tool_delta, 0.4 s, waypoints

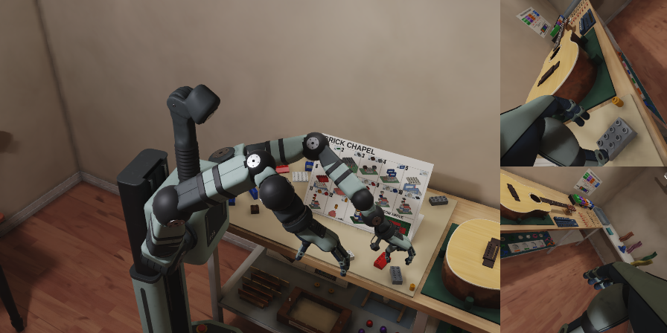R 135 828 809, 0 100 0, 96 0 -28, 81, tips 13 -10 103, 18 89 104, 3 90 105, -11 90 102. L 452 1251 1220, 1 100 0, -100 1 8, 46, tips 13 -10 104, 20 -69 105, 5 -69 105, -9 -34 56. Base. Camera 1335, -1 58 81, 100 2 0

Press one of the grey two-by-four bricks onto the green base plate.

R500500500500500500500 L504499521500500499500t500500500i500500500m500500501r500500500
